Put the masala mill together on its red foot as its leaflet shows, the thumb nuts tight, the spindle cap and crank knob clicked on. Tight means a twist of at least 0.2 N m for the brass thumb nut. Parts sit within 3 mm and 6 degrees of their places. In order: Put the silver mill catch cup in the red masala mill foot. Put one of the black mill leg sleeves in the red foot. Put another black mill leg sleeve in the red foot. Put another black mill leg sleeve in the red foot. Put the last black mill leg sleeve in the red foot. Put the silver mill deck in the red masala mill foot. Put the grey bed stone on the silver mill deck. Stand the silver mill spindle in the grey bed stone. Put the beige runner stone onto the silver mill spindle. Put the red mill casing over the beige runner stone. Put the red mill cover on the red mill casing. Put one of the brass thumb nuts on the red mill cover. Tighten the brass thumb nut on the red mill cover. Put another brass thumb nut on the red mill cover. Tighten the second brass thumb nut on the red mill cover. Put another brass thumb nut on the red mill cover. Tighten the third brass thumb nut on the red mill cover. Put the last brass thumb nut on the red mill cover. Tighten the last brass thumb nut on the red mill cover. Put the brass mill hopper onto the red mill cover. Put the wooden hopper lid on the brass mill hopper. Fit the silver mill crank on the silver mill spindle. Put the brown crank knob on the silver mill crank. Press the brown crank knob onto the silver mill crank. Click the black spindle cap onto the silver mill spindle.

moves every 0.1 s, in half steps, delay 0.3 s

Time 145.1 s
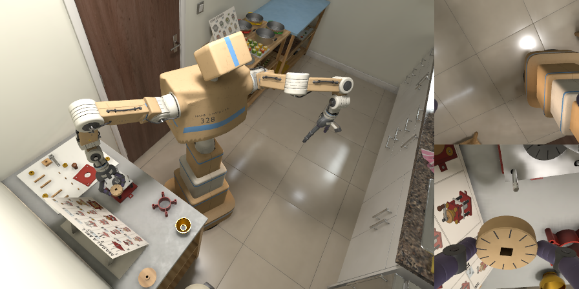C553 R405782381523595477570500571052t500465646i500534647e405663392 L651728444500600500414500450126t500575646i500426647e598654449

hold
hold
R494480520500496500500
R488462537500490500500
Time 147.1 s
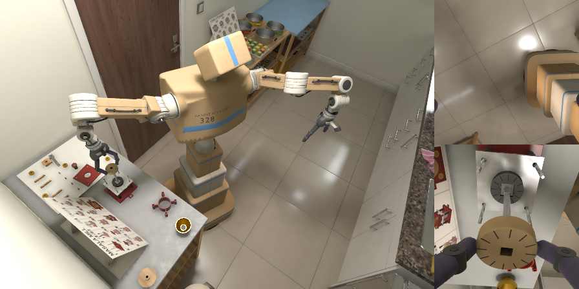C553 R396771404527595484553500585052t500465646i500534647e403659397 L651728444500600500414500450126t500575646i500426647e598654449

R501506501
R500506503
R501506504
R501506504
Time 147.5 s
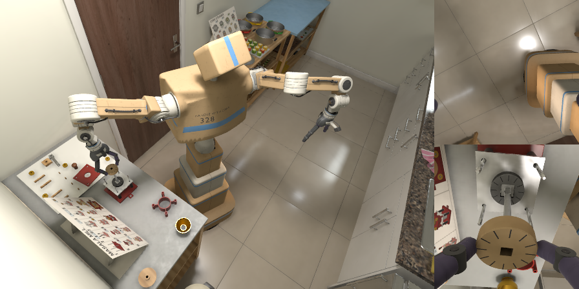C553 R396772404527595484553500585052t500465646i500534647e403660397 L651728444500600500414500450126t500575646i500426647e598654449

R500506503
R500506503
R500508503
R500508503
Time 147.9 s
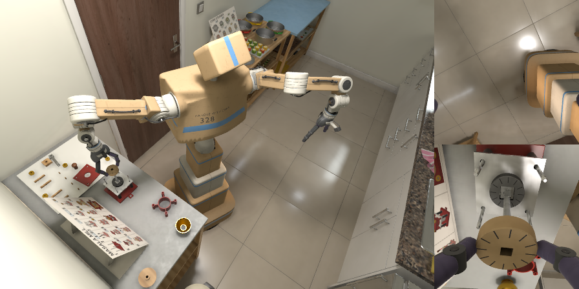C553 R396774404527595484553500585052t500465646i500534647e402662397 L651728444500600500414500450126t500575646i500426647e598654449

R500508503
R501508504
R501506504
R501502501
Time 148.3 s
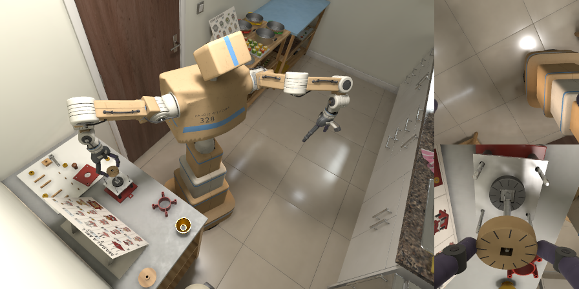C553 R396777404527595484553500585052t500465646i500534647e401664397 L651728444500600500414500450126t500575646i500426647e598654449

hold
hold
hold
R500516506
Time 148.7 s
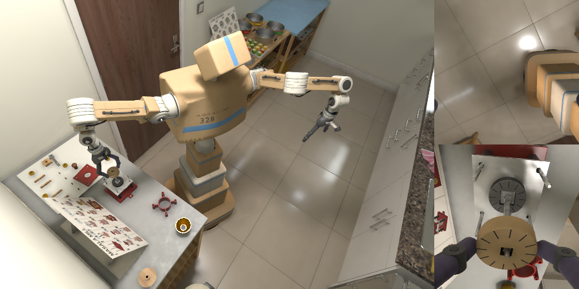C553 R396779404527595484553500585052t500465646i500534647e400665397 L651728444500600500414500450126t500575646i500426647e598654449

R500536506
R500548503
R500552503
R500548503499500501500
R503538503
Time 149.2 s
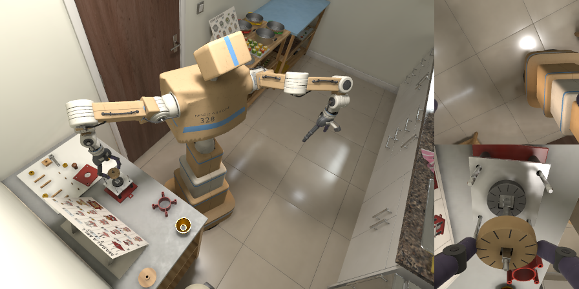C553 R396783404527595484553500585052t500465646i500534647e398669397 L651728444500600500414500450126t500575646i500426647e598654449

R503520503
hold
hold
R500496503
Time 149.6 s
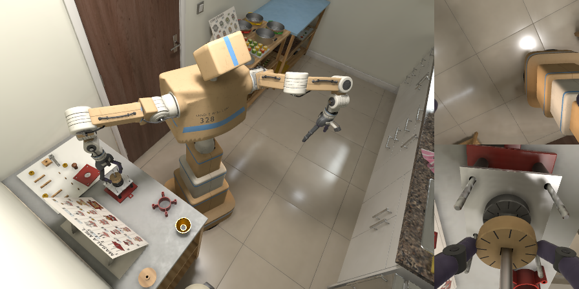C553 R396794404527595483552500585052t500465646i500534647e394678398 L651728444500600500414500450126t500575646i500426647e598654449

R500500503
R500504503
R500506503
R500506503
R500506503
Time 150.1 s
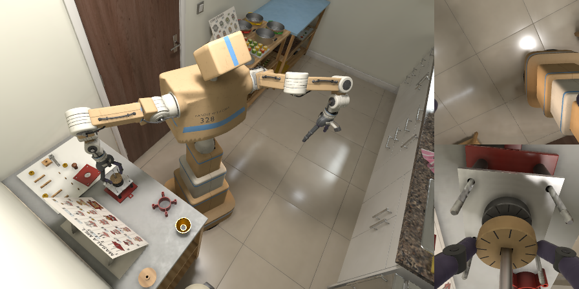C553 R396795404527595483553500585052t500465646i500534647e394679398 L651728444500600500414500450126t500575646i500426647e598654449

R501508504
R501508504
R500506503
R500506503
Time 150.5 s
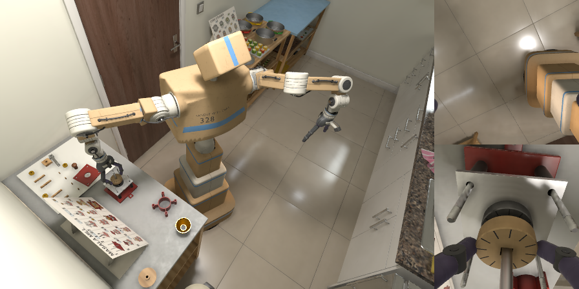C553 R396797404527595483553500585052t500465646i500534647e393681398 L651728444500600500414500450126t500575646i500426647e598654449

R501506501
R501504501
R500498503
R500496503
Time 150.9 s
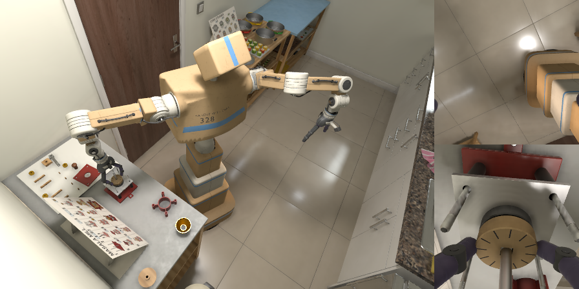C553 R396800404527595483553500585052t500465646i500534647e392683398 L651728444500600500414500450126t500575646i500426647e598654449

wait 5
Rt500508498i500488498
Rt500502500i500497500
Rt500498500i500501500
Rt500497500i500503500
Rt500494500i500506500
Rt500492500i500509500
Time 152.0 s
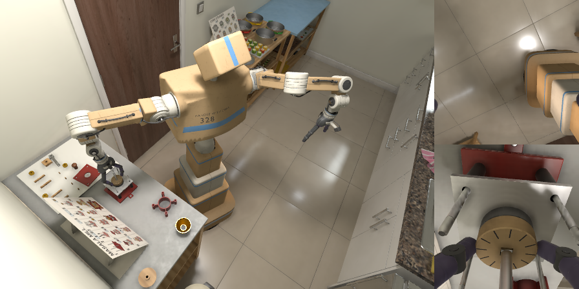C553 R396800404527595483553500585054t500464646i500535647e392684398 L651728444500600500414500450126t500575646i500426647e598654449

Rt500495500i500506500
hold
hold
hold
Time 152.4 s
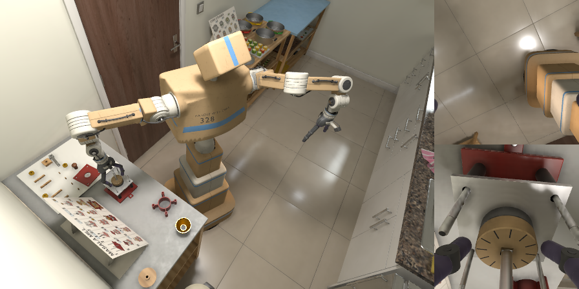C553 R396800404527595483553500585068t500457646i500542647e392684398 L651728444500600500414500450126t500575646i500426647e598654449

R503478503t500493500i500507500
R506456500
R514438492
R521432488
R523440486
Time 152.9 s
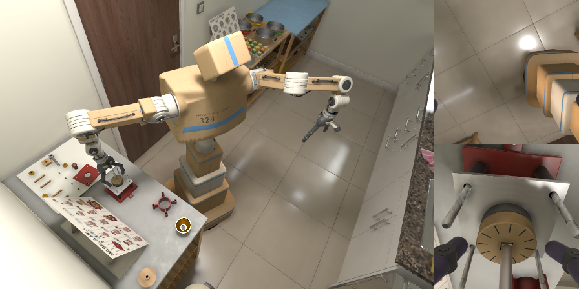C553 R397797404527595483553500585077t500453646i500546647e393682398 L650728444500600500414500450126t500575646i500426647e598654449

R519458488
R510478496
R504492501
hold
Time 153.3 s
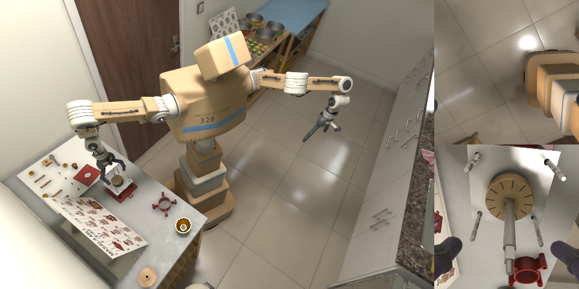C553 R401784401526595483553500585084t500450646i500550647e398669397 L651728444500600500414500450126t500575646i500426647e598654449

hold
hold
B504503497
B510507493
B516512488
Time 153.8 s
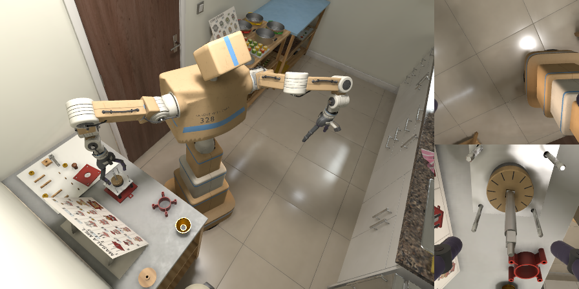C553 R401783400527595483553500585084t500450646i500550647e399666397 L650728444500600500414500450126t500575646i500426647e598654449

B522517483
B529521478
B534525474
R500498500 B538528471
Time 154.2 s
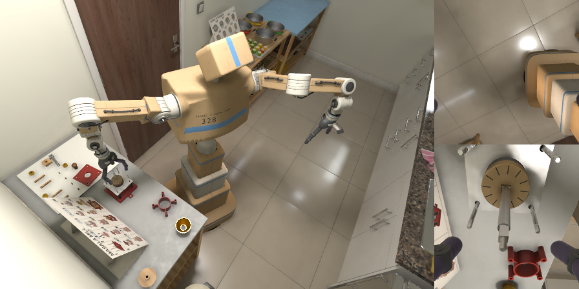C553 R404783401527595483554500584084t500450646i500550647e403666397 L654728439500600500413500451126t500575646i500426647e603654445

B543531467
B546532466
B546532466
B546533465
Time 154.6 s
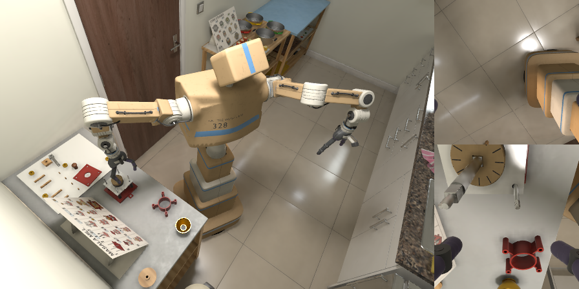C553 R415783402525595481561500580084t500450646i500550647e413666398 L668728421500600500409500458126t500575646i500426647e616654431

B545532466
B544532467
B541530469
B537526472
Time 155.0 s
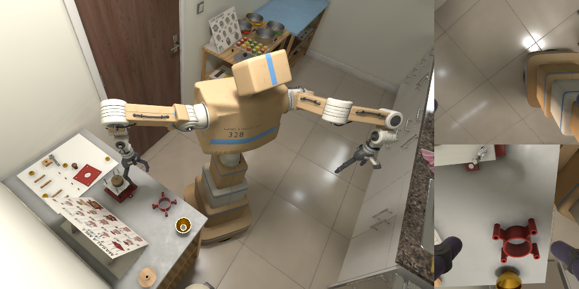C553 R431783401523595478569500573084t500450646i500550647e428666399 L684728394500600500405500468126t500575646i500426647e633654410

B532523476
B526519481
B520515485
B513510489
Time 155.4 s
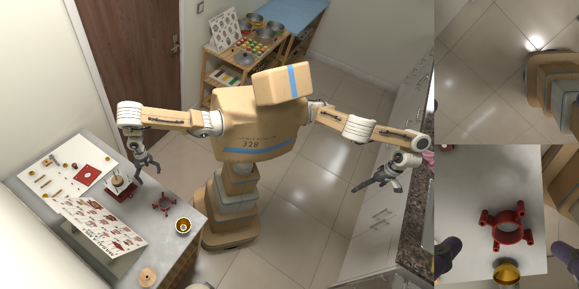C553 R445783400521595476575500566084t500450646i500550647e441666398 L696728369500600500403500477126t500575646i500426647e646654389

B506504495
hold
hold
hold
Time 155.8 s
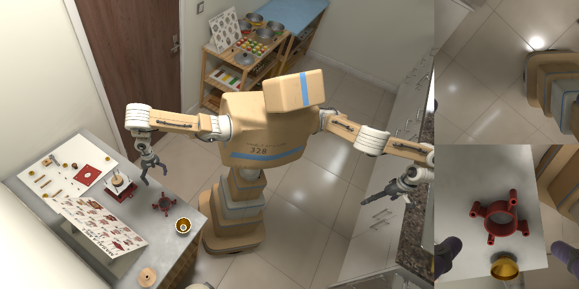C553 R451783399520595475578500562084t500450646i500550647e448666397 L701728356500600500402500482126t500575646i500426647e652654379

hold
hold
hold
hold
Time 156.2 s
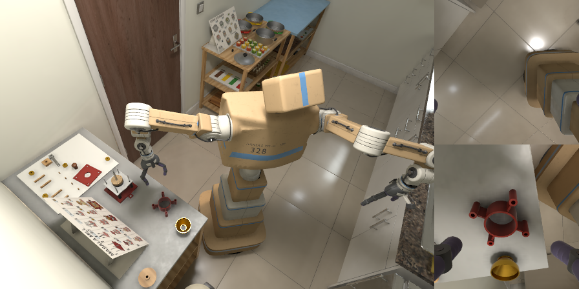C553 R451783399520595475579500562084t500450646i500550647e448666397 L700728355500600500402500482126t500575646i500426647e653654378

R507516490504494504500
R517536475507486510500
R529554461513474516500
R533566454518466521500
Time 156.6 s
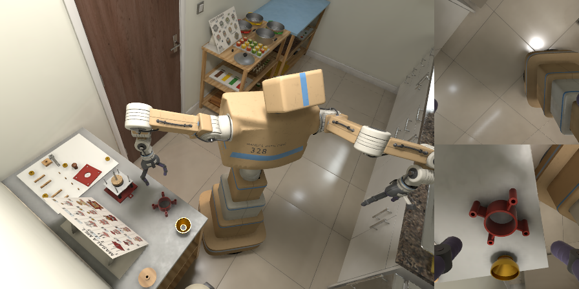C553 R451783399520595475578500562084t500450646i500550647e448666397 L700728355500600500402500482126t500575646i500426647e653654378

R535570450521464524500
R533566451520466523500
R525554459515474519500
R519540471510482513500
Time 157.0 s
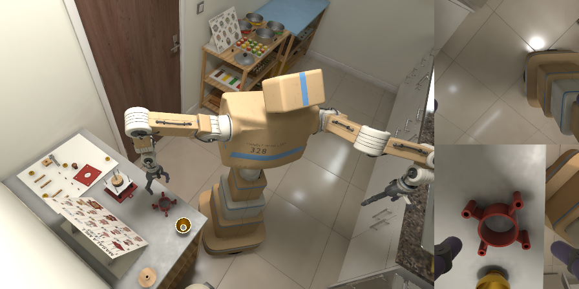C553 R456795391513598487566502575084t500450646i500550647e447671392 L700728355500600500402500482126t500575646i500426647e653654378

R509518486504490507500
hold
hold
R503496503
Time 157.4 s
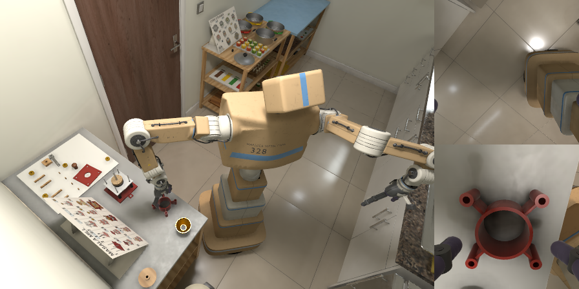C553 R461808382501600499549500587084t500450646i500550647e444684392 L700728355500600500402500482126t500575646i500426647e652654378

R503500503
R503514503500502500500
R501528504
R500534503
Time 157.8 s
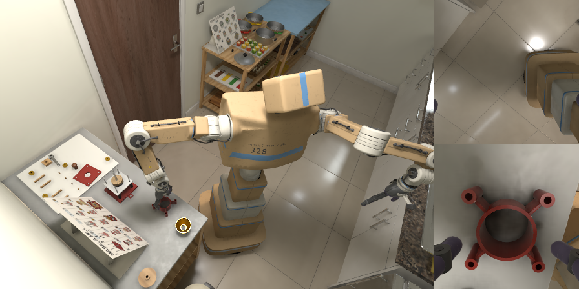C553 R462809382500600500548500588084t500450646i500550647e444686392 L700728355500600500402500482126t500575646i500426647e653654378

R501534501
R503520503
hold
hold
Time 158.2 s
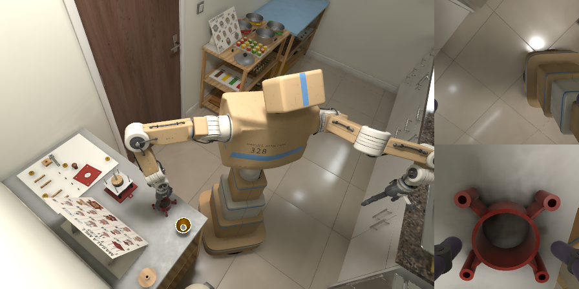C553 R462815382500600500549500587084t500450646i500550647e443693395 L700728355500600500402500482126t500575646i500426647e653654378

Rt500506500i500496500
hold
Ri500496500
Ri500496500
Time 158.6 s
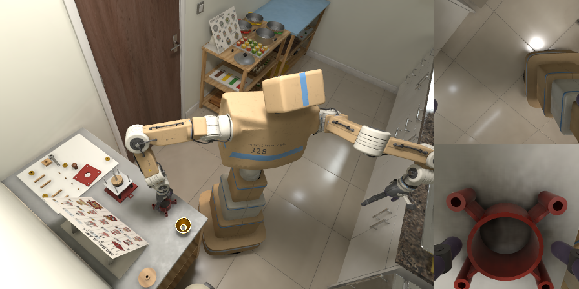C553 R462818382500600500549500587084t500450646i500550647e442696396 L700728355500600500402500482126t500575646i500426647e653654378

Ri500495500
hold
Rt500502500i500495500
Rt500504500i500495500
Rt500504500i500495500
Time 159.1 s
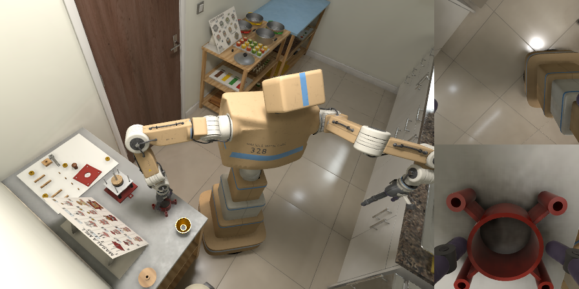C553 R462818382500600500549500587072t500455646i500544647e442696396 L700728355500600500402500482126t500575646i500426647e653654378

Rt500502500
Rt500507499i500489498
Rt500513499i500481497
Rt500514498i500479496
Rt500515498i500478496
Rt500515498
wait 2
R501476501
R501450501
R500426503
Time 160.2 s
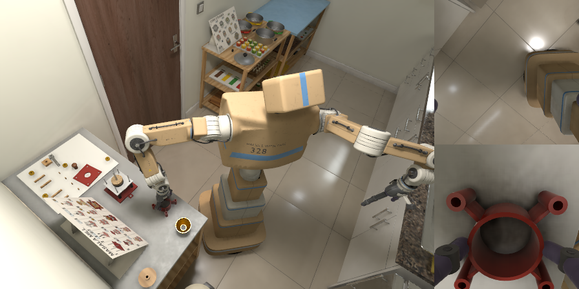C553 R462818382500600500549500587064t500458646i500539647e442696396 L700728355500600500402500482126t500575646i500426647e653654378

R501410504
R501404501
R501400501
R501404504
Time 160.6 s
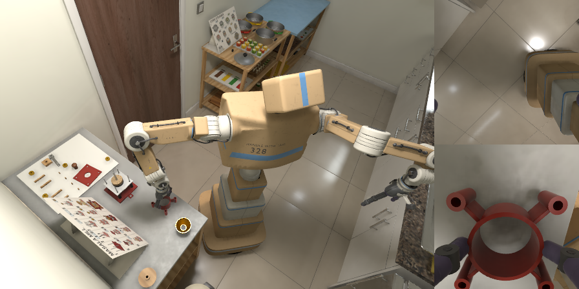C553 R462808382500600500549500587064t500458646i500539647e444685392 L700728355500600500402500482126t500575646i500426647e653654378

R501410504
R500426503
R500446503
R500468503e523472500
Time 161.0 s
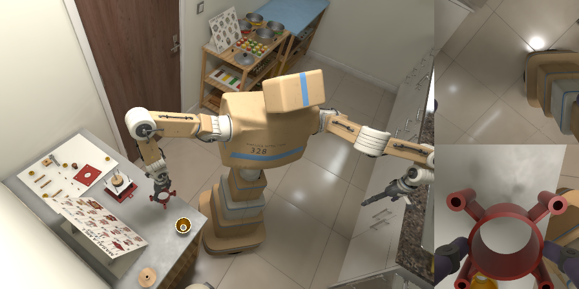C553 R462788382500600500549500587064t500458646i500539647e452662389 L700728355500600500402500482126t500575646i500426647e653654378

hold
hold
hold
hold
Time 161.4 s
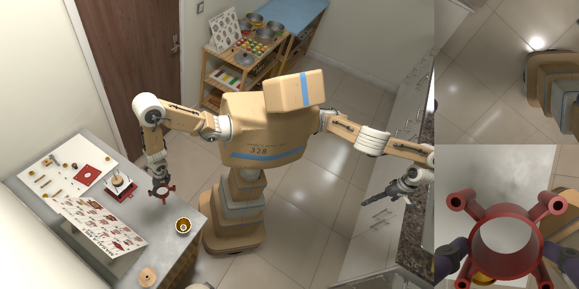C553 R462776382500600500549500587064t500458646i500539647e459650391 L700728355500600500402500482126t500575646i500426647e652654378

R503496503 B496496500
B489489500
B482481500
B475474500
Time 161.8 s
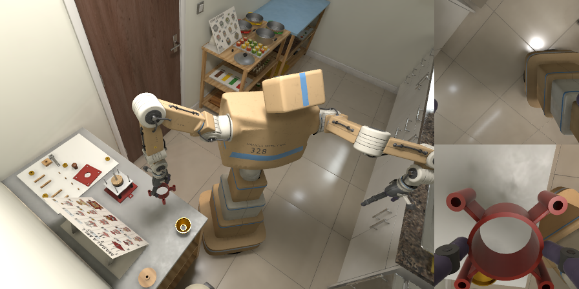C553 R462776382500600500549500587064t500458646i500539647e460650391 L700728355500600500402500482126t500575646i500426647e653654378

B470469500
B467466500
B466465500
B466465500
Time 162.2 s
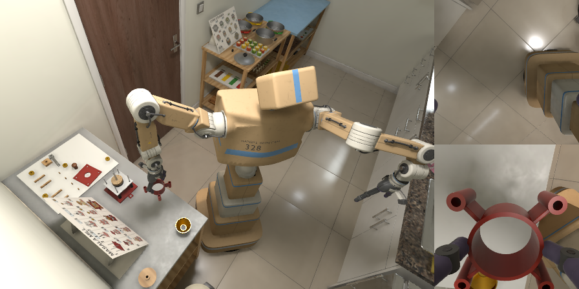C553 R454776388500600500549500587064t500458646i500539647e450650397 L692728361500600500402500482126t500575646i500426647e643653384

B469469500
B474473500
B481479500
B487487500
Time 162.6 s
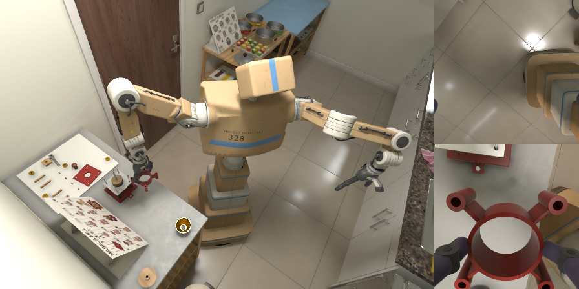C553 R435776399500600500549500587064t500458646i500539647e433650409 L674728373500600500402500482126t500575646i500426647e626654396

hold
hold
hold
hold
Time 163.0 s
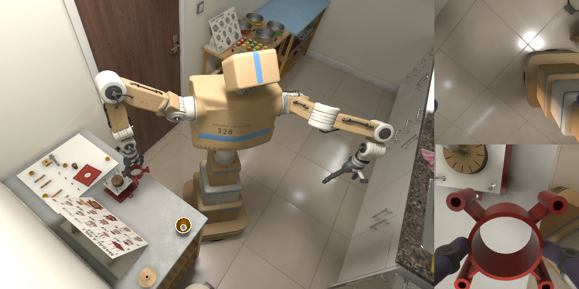C553 R424776406500600500549500587064t500458646i500539647e423650416 L663728380500600500402500482126t500575646i500426647e616654403

hold
hold
hold
hold
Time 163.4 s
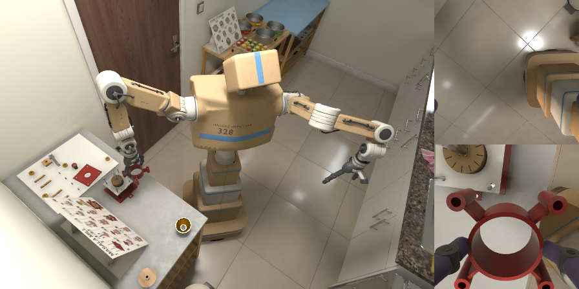C553 R425776406500600500549500587064t500458646i500539647e422650416 L664728380500600500402500482126t500575646i500426647e616654403

hold
hold
R489476503500502500500
R476456501500504500500
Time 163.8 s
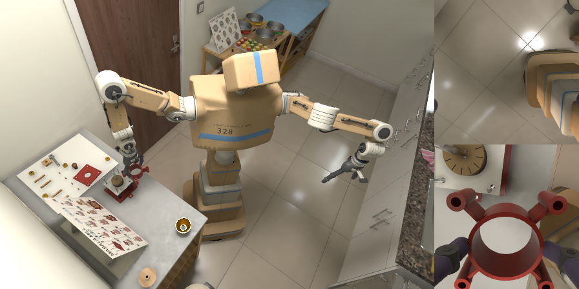C553 R425776407500600500549500587064t500458646i500539647e422650416 L663728380500600500402500482126t500575646i500426647e615654403

R467442501500504500500e522460540
R459438498500506500500e515466558
R451452498500506500500e498488558
R445474498500506500500e484508544
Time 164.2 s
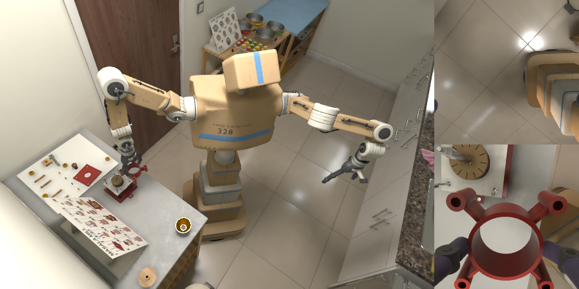C553 R422772406500600500550500587064t500458646i500539647e425646418 L663728380500600500402500482126t500575646i500426647e615654403

R431488495500506500500e480518520
R425498495501506501500
R439508495500506503500
R465518498
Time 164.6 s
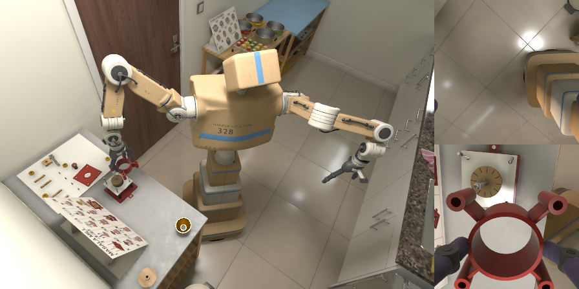C553 R411762405500600500554500584064t500458646i500539647e425642431 L663728380500600500402500482126t500575646i500426647e615654403

R484530501499502501500
R497540503
R501550504
R501554504
